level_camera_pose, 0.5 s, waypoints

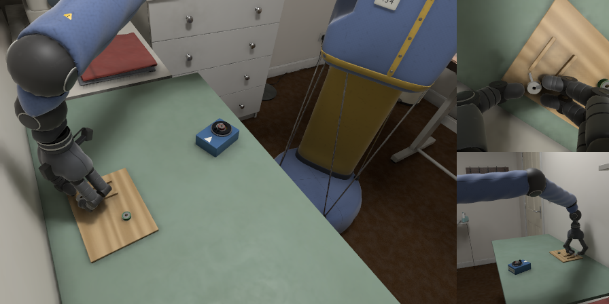R -286 612 404, 0 100 0, 92 1 -40, 24, tips 0 -24 159, 15 22 161, -15 23 161. Camera 1433, 8 72 69, 99 -10 0
R429653351500600500592501460024t500500500i500500500m500500500

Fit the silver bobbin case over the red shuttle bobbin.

R429653351500600499591500459013t500505500i500493500m500494500
